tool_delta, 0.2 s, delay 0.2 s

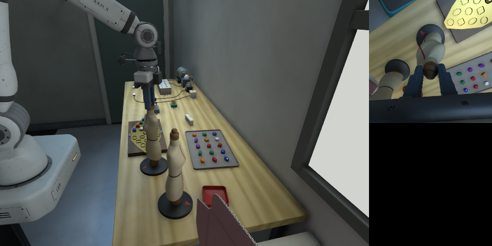R -118 286 679, 1 100 0, 22 0 98, 24. Base. Camera 562, 1 47 88, 100 -1 0

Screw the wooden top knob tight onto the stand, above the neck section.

R500499506500500584491
